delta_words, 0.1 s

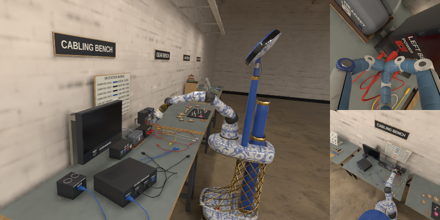R -92 540 1673, -57 80 19, -2 -24 97, 0, tips 0 -8 134, 5 4 131, -7 7 134. Base. Camera 702, 1 24 97, 100 -6 0

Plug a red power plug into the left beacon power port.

R left 7 up 1 away 1 open 12t500518485i482489483m522485477 B500500500
